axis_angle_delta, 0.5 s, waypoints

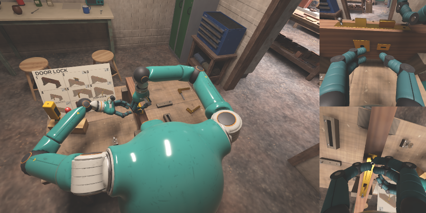R 341 1 206, -1 0 -100, -28 96 1, 1, tips 0 -10 130, 12 9 131, -12 7 130. L 410 57 149, -1 -91 -42, -100 1 0, 29, tips 0 24 145, 12 -23 146, -12 -23 146. Base. Camera -170 162 856, 58 -31 -75, -35 -93 11

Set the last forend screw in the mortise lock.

right position: 0.3 0.0 -0.1; rotation: 0.31 0.23 -0.92 0.3; gripper: 0.0; thumb: 0.0 0.2 -0.1; index: 0.0 -0.3 -0.1; middle: 0.0 0.1 0.1
left position: 0.0 0.0 0.0; rotation: -0.19 -0.96 0.22 0.2; gripper: 2.9; thumb: 0.0 0.0 0.0; index: 0.0 0.0 0.0; middle: 0.0 0.0 0.0
base: -0.1 0.0 0.0
